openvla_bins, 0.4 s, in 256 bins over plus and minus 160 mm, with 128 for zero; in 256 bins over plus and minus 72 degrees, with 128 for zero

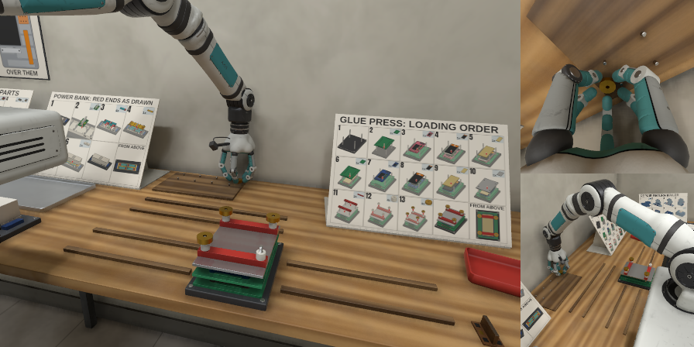R -73 11 992, -5 95 32, 22 -30 93, 36, tips 0 -26 146, 25 -8 147, 15 21 146, -15 21 146, -25 -8 147. Base. Camera 361, 4 -95 -32

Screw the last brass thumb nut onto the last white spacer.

127 133 130 128 128 128 58 128 128 128 128 128 128 128 128 128 128 128 128 128 128 128 128 128 128
